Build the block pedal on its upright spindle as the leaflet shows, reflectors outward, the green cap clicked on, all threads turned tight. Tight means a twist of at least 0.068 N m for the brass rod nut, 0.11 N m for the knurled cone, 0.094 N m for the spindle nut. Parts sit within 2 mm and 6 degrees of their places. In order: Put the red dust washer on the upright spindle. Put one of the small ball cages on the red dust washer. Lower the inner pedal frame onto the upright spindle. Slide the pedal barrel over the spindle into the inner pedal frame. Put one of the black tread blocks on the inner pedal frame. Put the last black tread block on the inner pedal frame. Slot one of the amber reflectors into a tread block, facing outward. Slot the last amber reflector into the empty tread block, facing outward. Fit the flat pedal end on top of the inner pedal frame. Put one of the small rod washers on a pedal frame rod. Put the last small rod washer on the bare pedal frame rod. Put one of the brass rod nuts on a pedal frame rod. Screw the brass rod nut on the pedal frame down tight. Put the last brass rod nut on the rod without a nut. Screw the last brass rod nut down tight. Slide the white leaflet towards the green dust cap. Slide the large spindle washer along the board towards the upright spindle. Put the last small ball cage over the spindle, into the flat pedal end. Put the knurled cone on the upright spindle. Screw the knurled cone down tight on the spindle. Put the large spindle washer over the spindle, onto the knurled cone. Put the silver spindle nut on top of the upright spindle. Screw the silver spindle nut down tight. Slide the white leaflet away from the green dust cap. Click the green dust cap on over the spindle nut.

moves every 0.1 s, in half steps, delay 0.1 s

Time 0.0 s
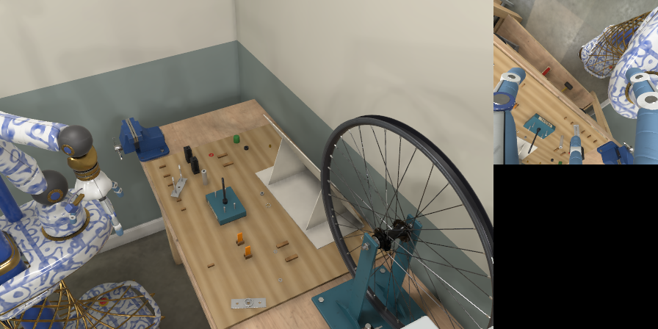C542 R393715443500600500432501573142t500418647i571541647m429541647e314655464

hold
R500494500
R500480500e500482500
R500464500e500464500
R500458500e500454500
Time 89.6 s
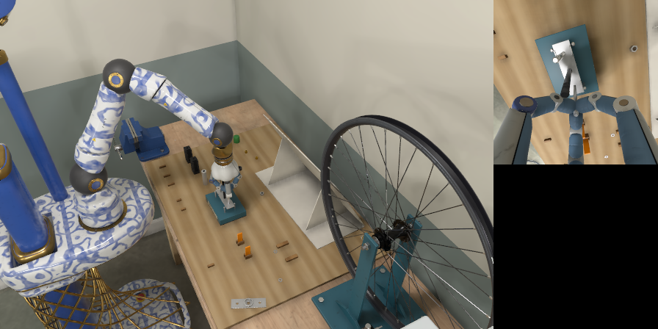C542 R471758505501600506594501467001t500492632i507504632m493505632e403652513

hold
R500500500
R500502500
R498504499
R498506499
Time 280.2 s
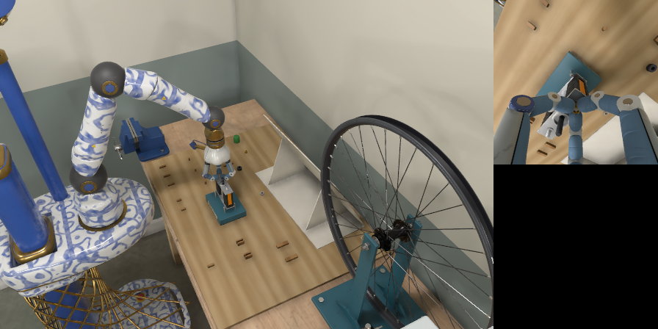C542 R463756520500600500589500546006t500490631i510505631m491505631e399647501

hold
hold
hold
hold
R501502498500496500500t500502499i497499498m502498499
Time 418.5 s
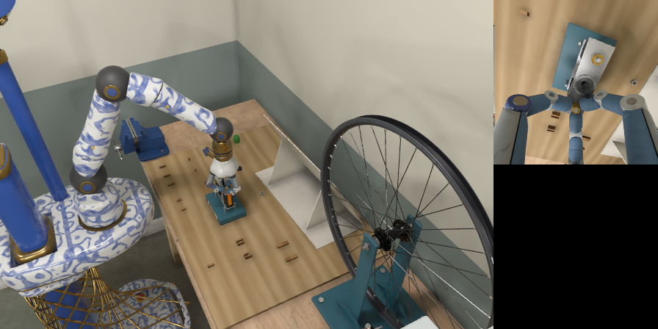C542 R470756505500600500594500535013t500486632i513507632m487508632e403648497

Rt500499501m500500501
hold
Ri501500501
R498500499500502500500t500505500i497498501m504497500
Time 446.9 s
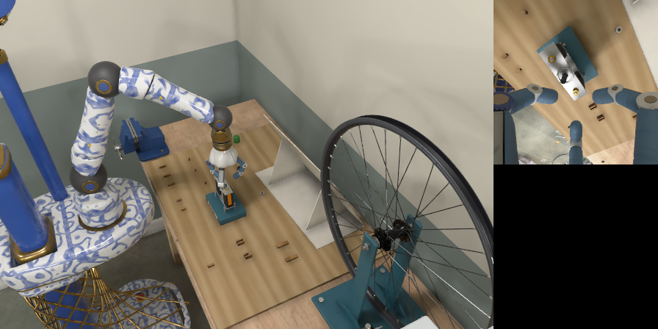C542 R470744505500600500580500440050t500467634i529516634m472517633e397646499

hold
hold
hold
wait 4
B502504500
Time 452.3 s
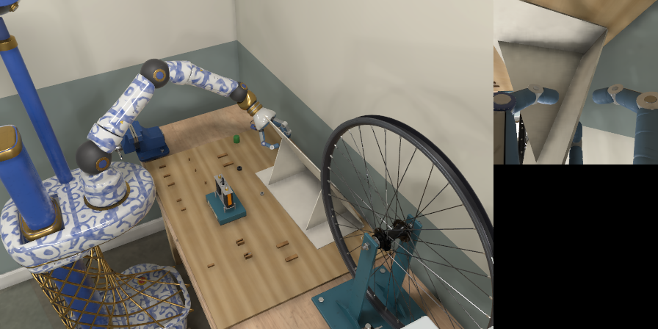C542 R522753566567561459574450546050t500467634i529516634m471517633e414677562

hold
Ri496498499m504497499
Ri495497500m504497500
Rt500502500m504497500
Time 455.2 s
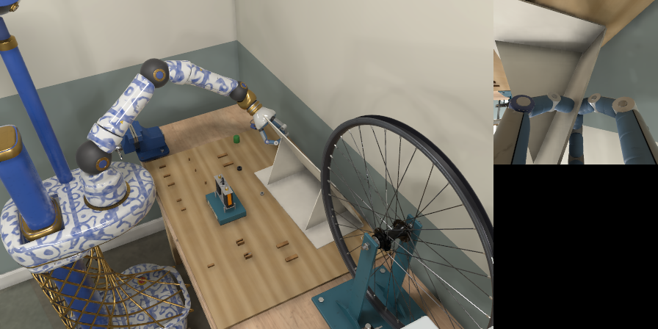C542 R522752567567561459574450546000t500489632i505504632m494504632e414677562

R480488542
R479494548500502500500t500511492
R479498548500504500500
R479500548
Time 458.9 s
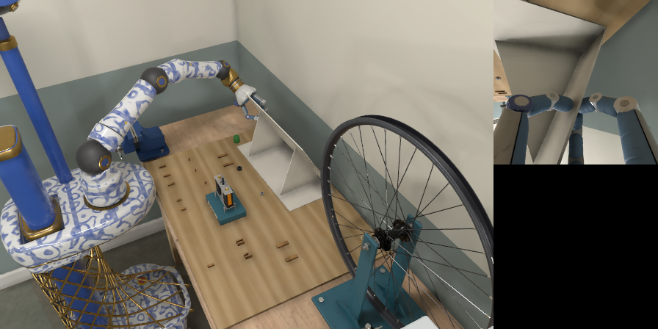C542 R504753608567561458574450545005t500487632i507505633m492505632e408693578

Rt500487502i514507501m487507501
Rt500484502i517509501m483509501
Rt500486503i515508502m486508502
Rt500493500
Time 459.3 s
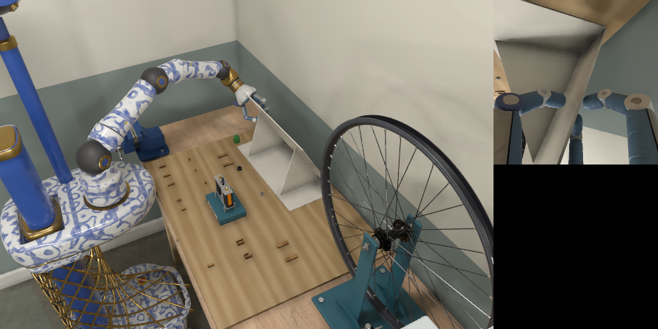C542 R504753608567561458574450545031t500474633i519511633m481511632e408693578

Rm495503501
Ri502501500
hold
hold
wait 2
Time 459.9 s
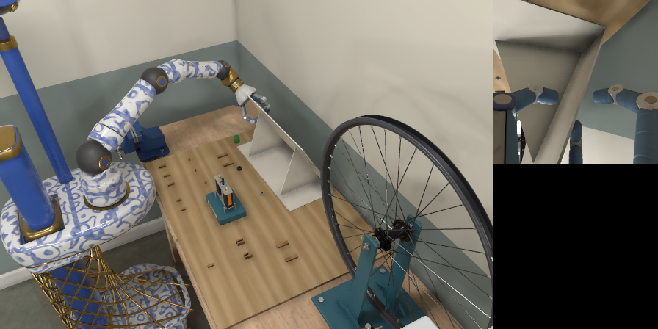C542 R504753608567561458574450545050t500467634i528517634m471517634e408693578

hold
R495496502
R487488507
R479480514
R475476518
R476478515
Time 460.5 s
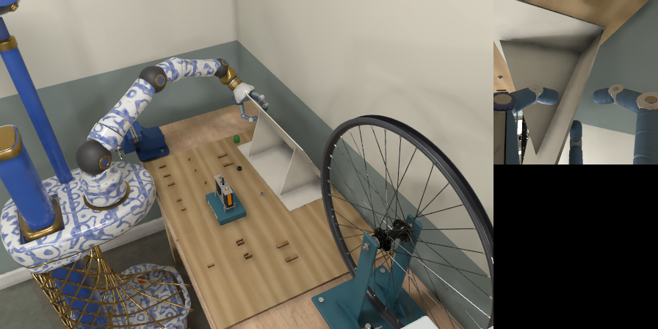C542 R501750610567561458574450545050t500467634i528517634m471517634e405691579

R481482510
R487488507
R494494503
hold
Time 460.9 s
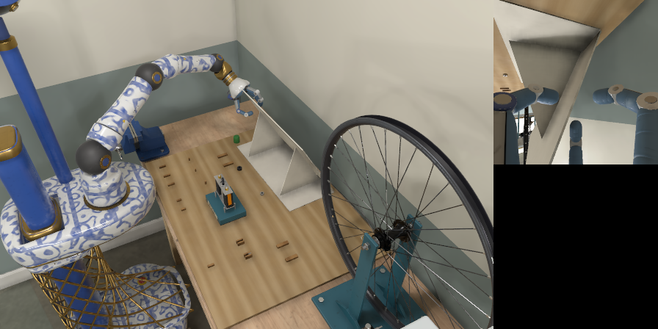C542 R497747612567561458574450545050t500467634i528517634m471517634e403690579

hold
R489482503495492509500
R475462509489484521500
R457438513484474535500
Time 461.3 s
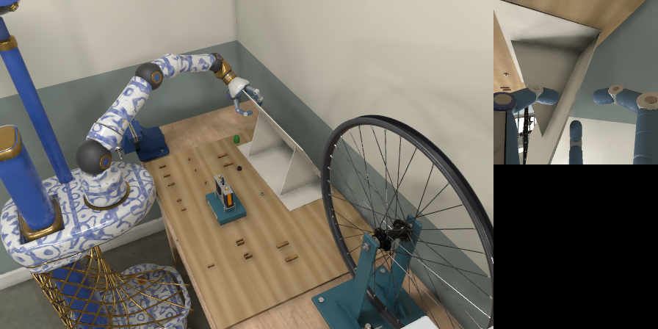C542 R496746613566562458574452547050t500467634i528517634m471517634e403689578

R444426516482464543500
R427432509482458547500
R411452501481454549500
R402484489484450548500
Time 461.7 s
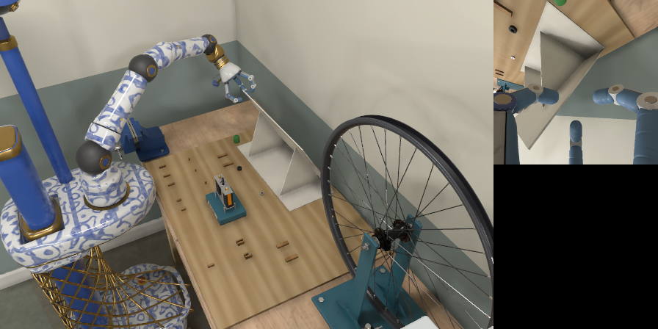C542 R484733616557575465569480569050t500467633i529517634m471517634e401677573

R399514477485450546500
R405530461487448545500
R419534448490446545500
R463528424493444544500
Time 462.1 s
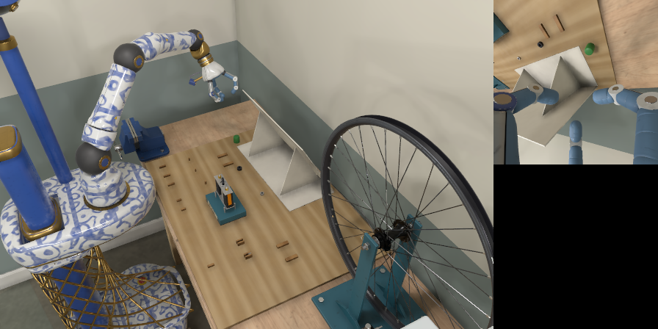C542 R462735610540588476535509593050t500467633i529517634m471517634e394658557

R507522404496444543500
R537518395499442540500
R548514396503440538500
R548512399506440535500
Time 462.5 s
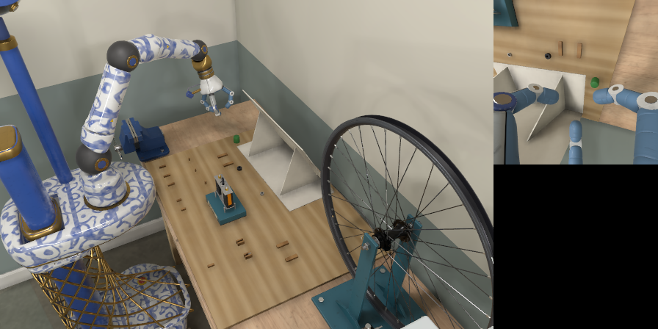C542 R462739594524596485496516599050t500467633i529517634m471517634e398653544

R549514402508440531500
R545512411508444527500
R538510423509454523500
R528508442506472514500
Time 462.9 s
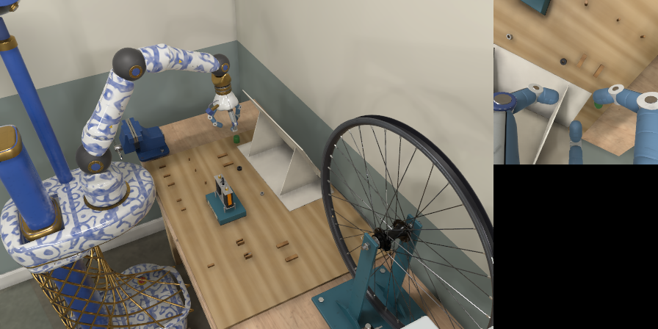C542 R472742574506600497452506588050t500467633i529517634m471517634e406653530

R520506463502488505500
R508502481500496500500
hold
R501498498500500500500
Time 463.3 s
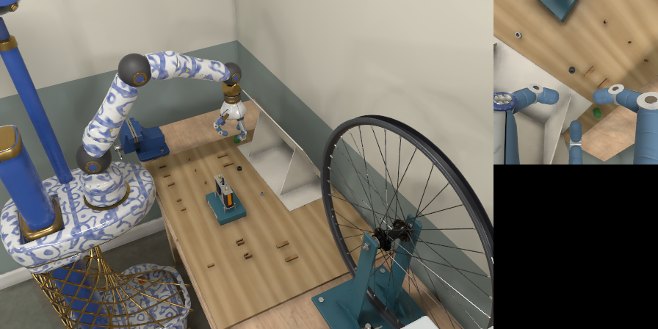C542 R476743565500600500441500581050t500467633i529517634m471517634e410654526

R500500500
Rt500500501
Rt500506505i496498503m504497503
Rt500526509i494498514m505496514
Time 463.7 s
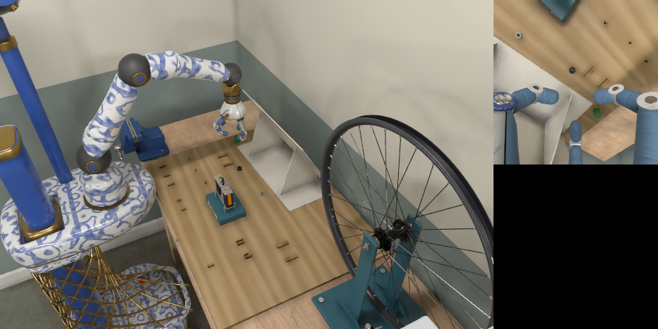C542 R476743565500600500441500581050t500467634i529517634m471517634e410654526

Rt500544506i488497519m510494520
Rt500555494i490499517m507495517
Rt500543487i488497508m510494508
Rt500526486i492497502
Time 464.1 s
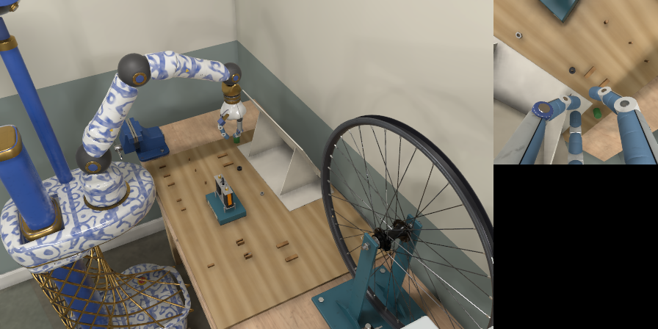C542 R476743565500600500441500581031t500517641i521517655m477513655e410654526

Rt500509493i495497500m505497500
Rt500500499i495496496m506497496
Rt500488508i495494485m507497485
Rt500472516i499495467m503499467
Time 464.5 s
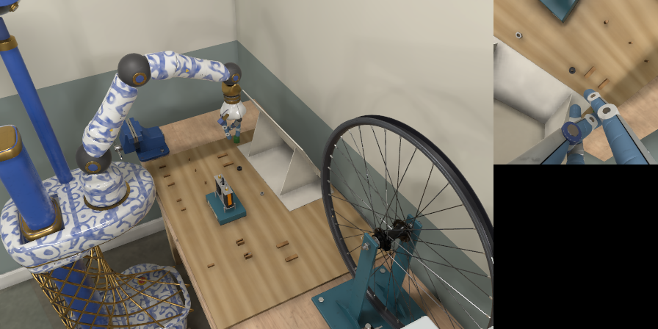C542 R476743565500600500441500581027t500532631i512511654m486507654e410654526

Rt500476513i503498459m498501459
Rt500479509i508502468m493504471
Rt500484507i504504481m497505483
Rt500491503i503503496m497503493
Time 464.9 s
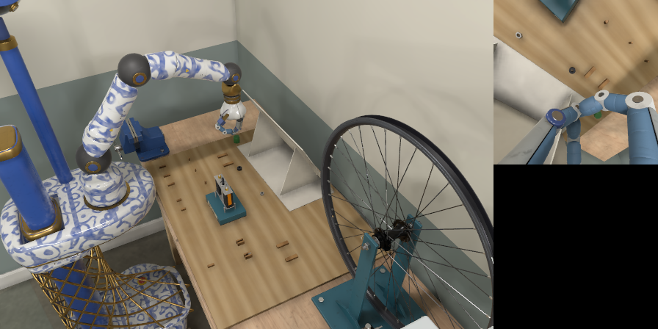C542 R476743565500600500441500581008t500506645i514507612m486507614e410654526

Ri502502498
Rt500498501m499501497
B500496500
B500489500
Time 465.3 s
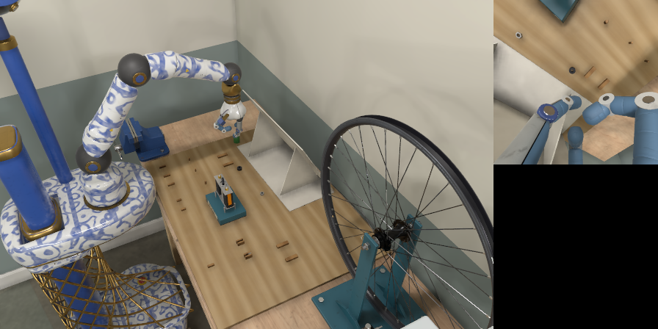C542 R476743565500600500441500581009t500500647i516509609m484509609e410654525

B500481500
B500473499
B500466499
B501460499
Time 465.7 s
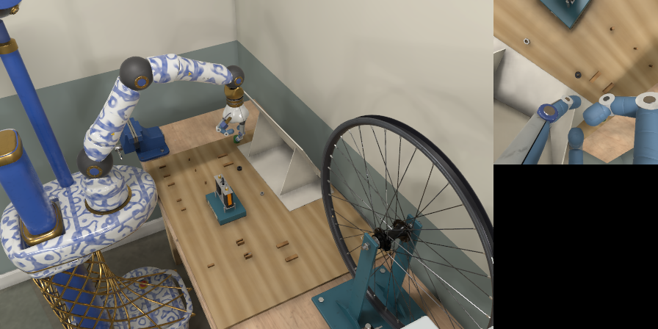C542 R479743559500600500441500581009t500500647i516510608m484510608e413654519

B501454499
B500449499
B500445499
B501442499
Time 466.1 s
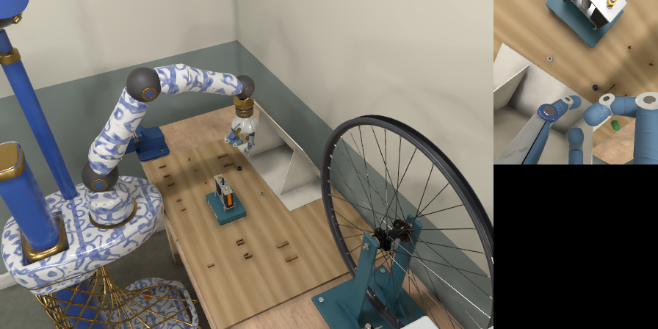C542 R489743539500600500441500581009t500500647i516510608m484510608e424654497

R502500501 B501440499
B500439499
B500440499
B501441499
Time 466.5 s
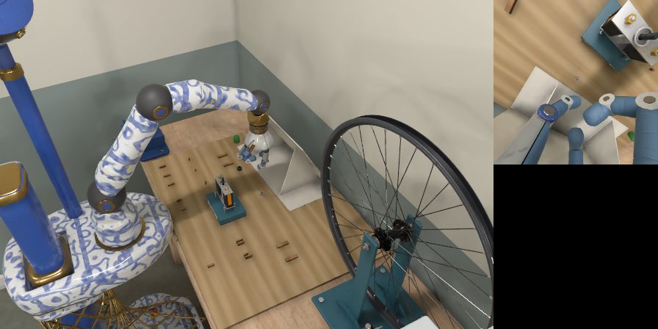C542 R499743519500600500441500581009t500500647i516510608m484510608e433654480

B501444499
B500448499
B500452499
B500458499
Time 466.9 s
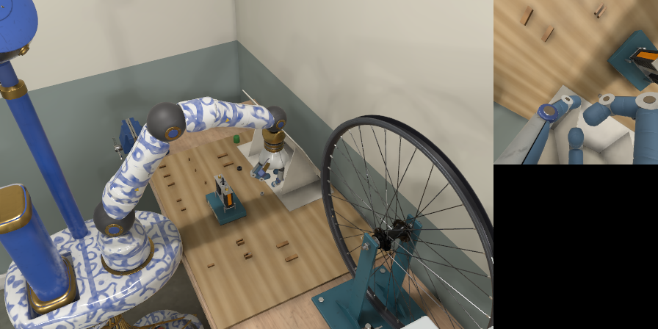C542 R510743497500600500442500581009t500500647i516510608m484510608e444654458

B501464499
B501472499
B500479500
B500487500
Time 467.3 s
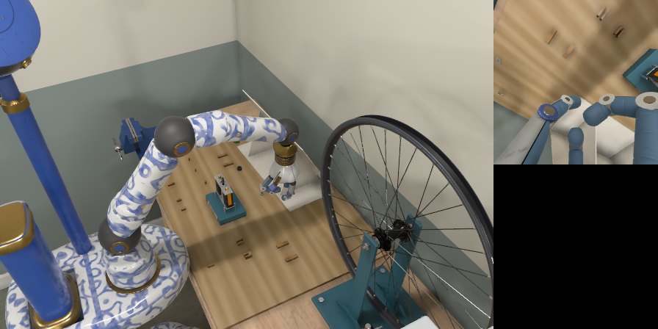C542 R518743482500600500442500581009t500500647i516510608m484510608e451654443

hold
hold
hold
hold
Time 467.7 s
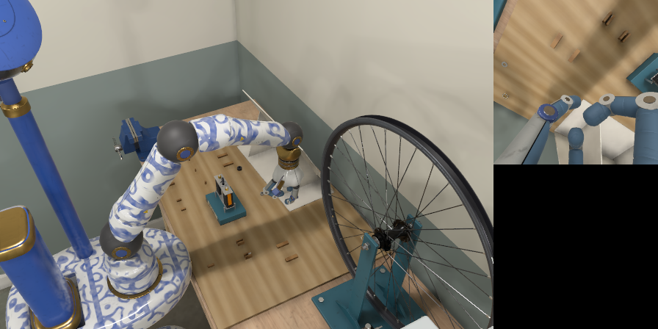C542 R519743480500600500442500581009t500500647i516510608m484510608e452654441

hold
hold
hold
hold
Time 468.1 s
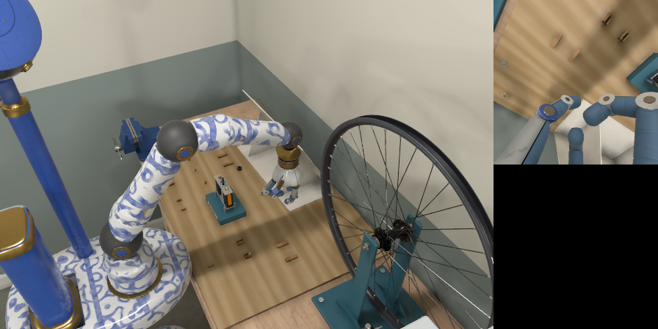C542 R519743480500600500442500581009t500500647i516510608m484510608e452654441

R509512491490500493500
R521526482481500485500
R528534476474498482500
R530538473470498480500
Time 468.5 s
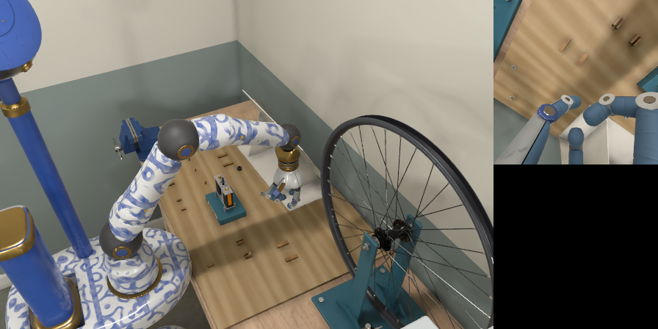C542 R522747477506599491442511581009t500500647i516510608m484510608e452655443

R532540469469500477500
R532540469469500477500
R535540473469498477500
R537538477467498476500
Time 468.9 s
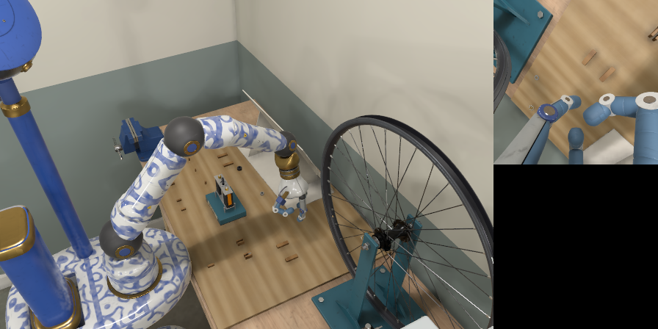C542 R530756470523592468446539574009t500500647i516510608m484510608e455659452

R541538478467500476500
R544536480468500474500
R548534482468498474500
R549532485469498477500
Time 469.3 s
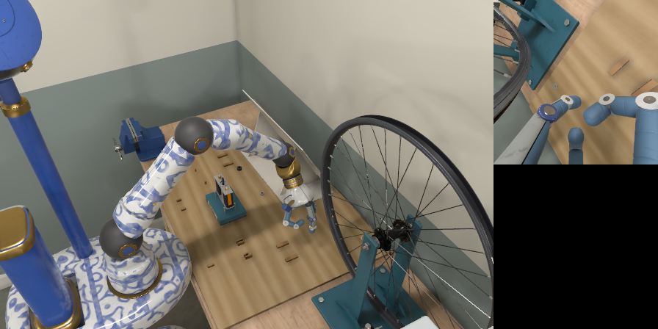C542 R538763466535580451454560565009t500500647i516510608m484510608e458665461

R555536486475498483500
R563538483482498486500
R568538482489500490500
R566538482
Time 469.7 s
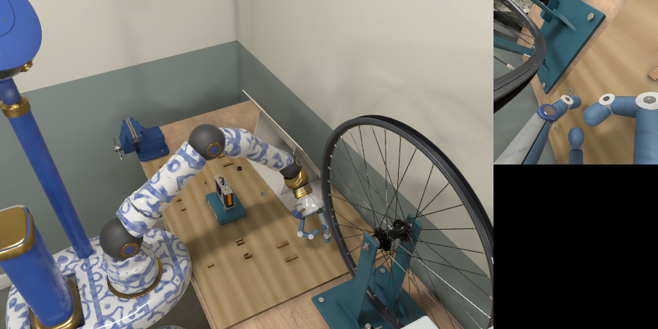C542 R550770462543567439460574554009t500500647i516510608m484510608e464678469

R553530485
R537520490
R519510494
R506504497500498500500
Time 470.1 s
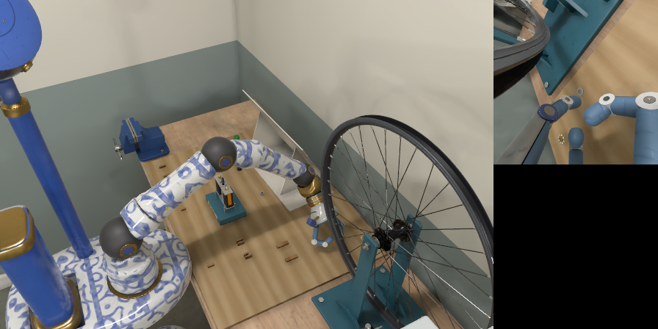C542 R560776459544566439462575553009t500500647i516510608m484510608e471689469

hold
hold
hold
R504502497
R505504494
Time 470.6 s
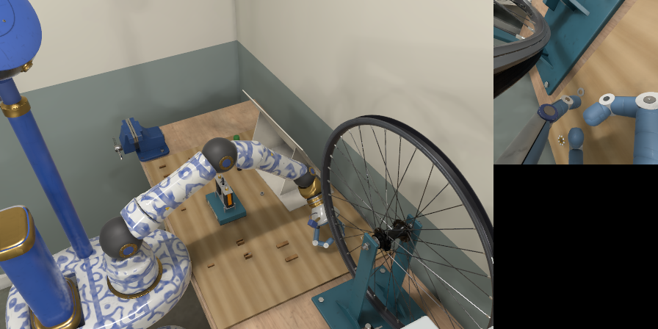C542 R560776459544566439461575553009t500500647i516510608m484510608e471689469

R506506492
R505506491
R505506491
R505504491
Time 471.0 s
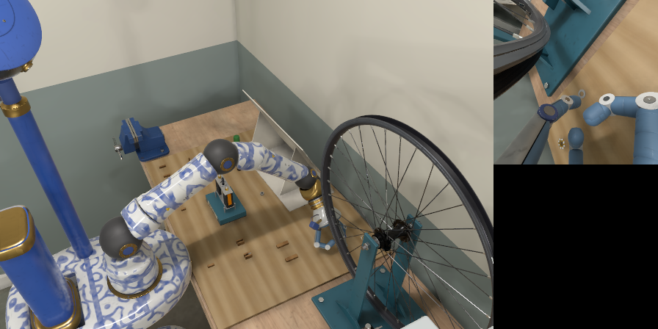C542 R562777458544566439461575553009t500500647i516510608m484510608e472690469

R506504489
R506506489
R506506492
R505504494
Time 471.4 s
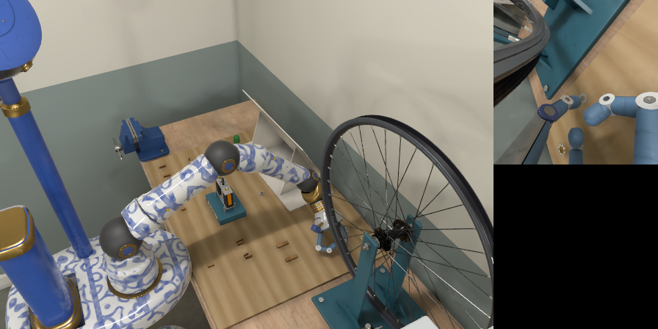C542 R563778455544566439461575553009t500500647i516510608m484510608e473691468

R505506494
R505508491
R505508491
R503508495
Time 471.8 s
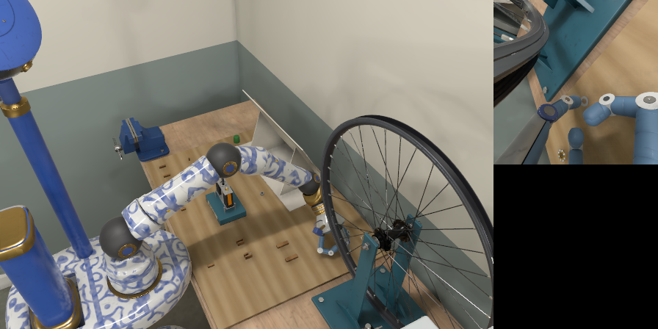C542 R564780454544566439461575553009t500500647i516510608m484510608e474692467

R501510498
R501512498
R501512498
R500510500
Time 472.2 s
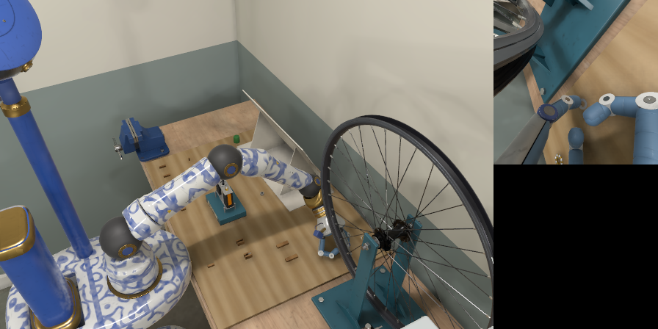C542 R564782453544566439461575553009t500500647i516510608m484510608e475694467

R500510500
R500510500
R500500500
hold
